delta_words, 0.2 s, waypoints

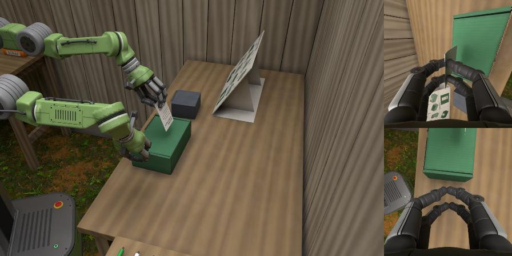R -168 713 777, 15 89 43, 98 -7 -19, 0, tips 19 -8 145, 18 5 146, -18 8 146, -18 -5 146. L -115 640 969, 57 80 -19, -76 60 25, 0, tips 19 3 145, 18 -7 146, -18 -7 146, -18 3 144. Base. Camera 1640, 0 61 79, 100 0 0

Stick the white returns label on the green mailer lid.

R right 6 near 9 tipaway 1 cw 7 tipleft 4t500502500i500496499m500497498r500503498 L left 6 near 18 tipleft 1t500489495i500525485m500523487r500484492 B500500500
